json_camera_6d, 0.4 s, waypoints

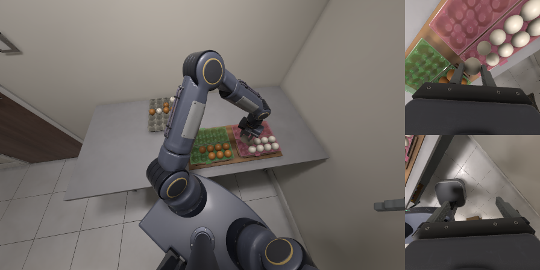R 528 223 345, 0 53 85, 82 49 -30, 110. L 240 11 751, 1 53 85, 80 51 -32, 39. Base. Head 35 58. Camera 1567, 0 -53 -85
{"right": {"position": [0.528, 0.223, 0.345], "rotation": [0.574, -0.695, 0.434, 0.819, 0.488, -0.303], "gripper": 0.110}, "left": {"position": [0.240, 0.011, 0.751], "rotation": [0.601, -0.681, 0.419, 0.799, 0.508, -0.321], "gripper": 0.039}, "base": [0.000, 0.000, 0.000], "head": [0.611, 1.013]}

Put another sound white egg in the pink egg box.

{"right": {"position": [0.528, 0.223, 0.345], "rotation": [0.574, -0.695, 0.433, 0.819, 0.487, -0.303], "gripper": 0.110}, "left": {"position": [0.240, 0.034, 0.787], "rotation": [0.604, -0.680, 0.416, 0.797, 0.509, -0.325], "gripper": 0.038}, "base": [0.000, 0.000, -0.001], "head": [0.599, 1.012]}
